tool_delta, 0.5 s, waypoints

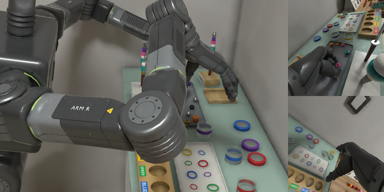R 165 529 987, 0 100 0, 100 0 7, 96, tips 15 -12 123, 21 106 124, 4 106 125, -13 107 122, -28 104 102. L 115 801 1410, -25 93 -29, -75 0 66, 10, tips 15 -29 125, 15 -64 126, 6 -43 74, -10 -40 66, -21 -39 59. Base. Camera 1584, 2 48 88, 100 -4 0

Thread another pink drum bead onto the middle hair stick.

R500500500500500500500 L499500502500500499490t500495500i500507499m500500497r500500497l500500498 B500500500
